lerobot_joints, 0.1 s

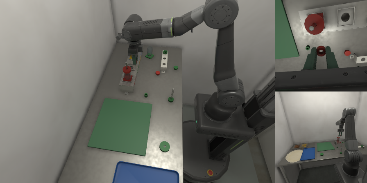R joints 8 33 71 0 76 -5, 576 -138 221, -1 0 -100, -5 -100 0, 19. Torso joints 466. Base. Camera 433 556 824, 12 -61 -78, -99 -17 -2
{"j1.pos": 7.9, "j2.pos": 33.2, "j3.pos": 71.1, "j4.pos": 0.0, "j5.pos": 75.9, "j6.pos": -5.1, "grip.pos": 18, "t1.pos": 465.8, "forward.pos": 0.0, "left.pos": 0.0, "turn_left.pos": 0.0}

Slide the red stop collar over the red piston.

{"j1.pos": 6.6, "j2.pos": 36.6, "j3.pos": 61.9, "j4.pos": 0.0, "j5.pos": 81.8, "j6.pos": -6.3, "grip.pos": 0, "t1.pos": 465.8, "forward.pos": -0.2, "left.pos": -0.1, "turn_left.pos": 0.0}
